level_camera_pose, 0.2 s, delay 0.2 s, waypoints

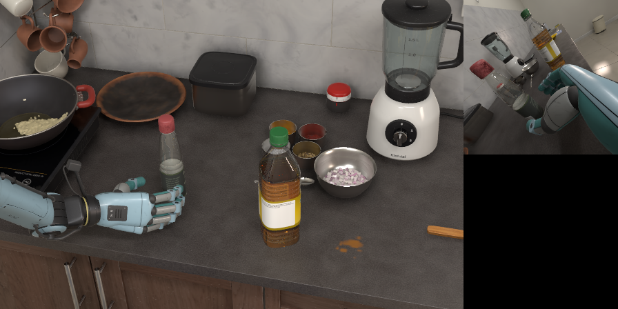R -209 1083 1285, 40 35 85, 90 0 -43, 75, tips 18 9 148, 24 102 150, 5 102 149, -14 104 145, -33 102 130. Camera 2005, -3 61 79, 100 4 0
R448771571540535585590500457075t500500500i500500500m500500500r500500500l500500500

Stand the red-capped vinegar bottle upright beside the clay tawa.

R453772582540535585591500458071t500502499i500499499m500497500r500496500l500499500
